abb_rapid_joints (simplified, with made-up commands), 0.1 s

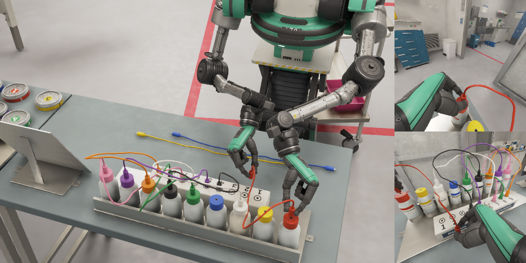R joints 23 13 -40 103 -12 -71 98, 551 -19 88, 42 49 -77, 76 -65 0, 2, tips 15 35 124, 16 60 125, 7 45 64, -10 43 57, -22 41 52. L joints 73 10 -71 53 13 -80 138, 729 130 169, 65 -12 -75, -19 -98 0, 3, tips 17 -34 125, 16 -59 126, 7 -45 64, -10 -42 57, -21 -41 52. Torso joints 333. Base. Camera 1526 182 1072, -72 -27 -64, -33 94 -3
T_ROB_R: MoveAbsJ [23.2,12.7,-39.6,102.6,-11.8,-70.9,98.4], v10, fine, tool0;
T_ROB_R: g_MoveTo 2.5;
T_ROB_R: Set_thumb [14.7,35.1,124.1];
T_ROB_R: Set_index [15.7,60.4,125.1];
T_ROB_R: Set_middle [6.6,44.8,64.3];
T_ROB_R: Set_ring [-10.1,42.6,57.0];
T_ROB_R: Set_little [-21.6,41.1,51.7];
T_ROB_L: MoveAbsJ [73.0,9.6,-70.9,52.6,12.8,-80.3,137.8], v10, fine, tool0;
T_ROB_L: g_MoveTo 2.9;
T_ROB_L: Set_thumb [16.8,-33.8,125.0];
T_ROB_L: Set_index [15.6,-58.6,126.3];
T_ROB_L: Set_middle [6.6,-44.7,64.2];
T_ROB_L: Set_ring [-10.3,-42.2,57.3];
T_ROB_L: Set_little [-21.5,-40.9,52.1];
Set_torso [333.3];
Set_base [0.0,0.0,0.0];

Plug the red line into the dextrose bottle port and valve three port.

T_ROB_R: g_MoveTo 0.0;
T_ROB_R: Set_thumb [15.0,41.0,122.3];
T_ROB_R: Set_index [16.6,53.9,123.8];
T_ROB_R: Set_middle [6.5,44.9,63.9];
T_ROB_R: Set_ring [-10.3,43.1,56.4];
T_ROB_R: Set_little [-21.2,41.5,51.2];
T_ROB_L: MoveAbsJ [72.7,9.7,-71.0,52.6,12.6,-80.1,138.1], v20, fine, tool0;
T_ROB_L: g_MoveTo 0.0;
T_ROB_L: Set_thumb [17.9,-42.0,122.4];
T_ROB_L: Set_index [17.2,-49.6,123.0];
T_ROB_L: Set_middle [6.6,-44.8,63.7];
T_ROB_L: Set_ring [-10.5,-42.3,57.2];
T_ROB_L: Set_little [-21.0,-40.9,52.2];
Set_base [0.0,-0.1,0.0];
